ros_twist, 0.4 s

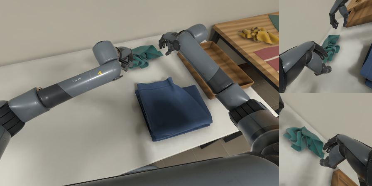R 707 -245 911, 21 8 -98, 92 31 22, 34, tips 17 22 123, 26 72 125, 6 72 125, -15 72 121. L 624 -30 909, 13 -8 -99, -89 44 -16, 34, tips 17 -22 124, 26 -72 125, 6 -73 125, -15 -72 121. Base. Head -9 56. Camera 120 -11 1400, 55 -9 -83, -16 -99 0

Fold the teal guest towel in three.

right_twist: {linear: {x: 0.049, y: -0.056, z: -0.048}, angular: {x: -0.01, y: 0.04, z: 0.06}}
right_gripper: {position: 0.034}
right_thumb: {thumb_x: 0.000, thumb_y: 0.000, thumb_z: 0.000}
right_index: {index_x: 0.000, index_y: 0.000, index_z: 0.000}
right_middle: {middle_x: 0.000, middle_y: 0.000, middle_z: 0.000}
right_ring: {ring_x: 0.000, ring_y: 0.000, ring_z: 0.000}
left_twist: {linear: {x: 0.036, y: -0.094, z: -0.049}, angular: {x: -0.01, y: 0.00, z: 0.00}}
left_gripper: {position: 0.034}
left_thumb: {thumb_x: 0.000, thumb_y: 0.000, thumb_z: 0.000}
left_index: {index_x: 0.000, index_y: 0.000, index_z: 0.000}
left_middle: {middle_x: 0.000, middle_y: 0.000, middle_z: 0.000}
left_ring: {ring_x: 0.000, ring_y: 0.000, ring_z: 0.000}
cmd_vel: {linear: {x: 0.000, y: 0.000}, angular: {z: 0.000}}
head: {pan: 0.00, tilt: 0.00}
